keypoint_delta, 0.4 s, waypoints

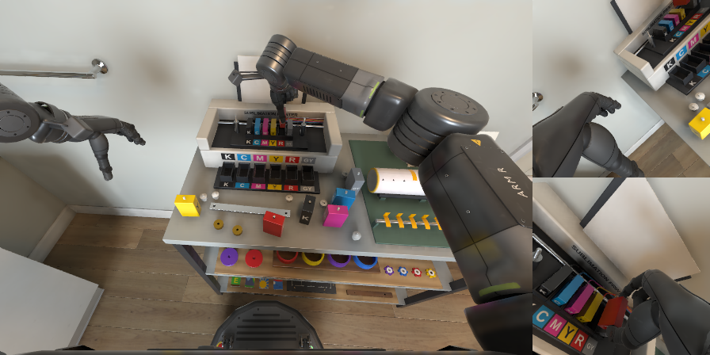R 51 387 562, 20 98 -1, 2 0 100, 29, tips 15 17 124, 16 76 126, 6 45 62, -10 43 55, -22 42 51. L -339 371 358, 0 100 0, -25 0 -97, 96, tips 15 12 123, 21 -106 124, 4 -106 125, -13 -107 122, -28 -104 102. Base. Head 0 50. Camera 563, 0 78 62, 100 0 0

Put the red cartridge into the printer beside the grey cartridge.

R501517501499501516501500485t502518497i502482497m500500500r500500500l501499501 L501500500 B500500500
